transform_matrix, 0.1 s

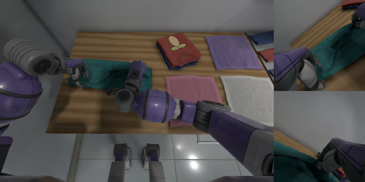R 488 -10 797, 62 -22 -75, 71 -25 66, 0, tips 15 45 122, 18 59 126, 4 55 125, -13 51 122. L 399 235 836, -20 2 -98, -97 10 20, 42, tips 14 -19 124, 21 -75 125, 4 -75 125, -12 -76 122. Base. Head 0 66. Camera 155 0 1262, 41 0 -91, 0 -100 0
right matrix: 0.337 0.710 0.619 0.488 0.942 -0.255 -0.220 -0.010 0.002 0.657 -0.754 0.797; gripper: 0.000; thumb: 0.015 0.045 0.122; index: 0.018 0.059 0.126; middle: 0.004 0.055 0.125; ring: -0.013 0.051 0.122
left matrix: -0.104 -0.974 -0.203 0.399 -0.995 0.102 0.020 0.235 0.002 0.204 -0.979 0.836; gripper: 0.042; thumb: 0.014 -0.019 0.124; index: 0.021 -0.075 0.125; middle: 0.004 -0.075 0.125; ring: -0.012 -0.076 0.122
base: 0.000 0.000 0.000
head: 0.001 1.150

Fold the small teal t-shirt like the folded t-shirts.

right matrix: 0.337 0.698 0.632 0.488 0.942 -0.249 -0.227 -0.010 -0.001 0.671 -0.741 0.793; thumb: 0.019 0.068 0.110; index: 0.020 0.039 0.118; middle: 0.005 0.047 0.121
left matrix: -0.104 -0.974 -0.203 0.399 -0.995 0.102 0.019 0.235 0.002 0.204 -0.979 0.836; thumb: 0.015 -0.019 0.124
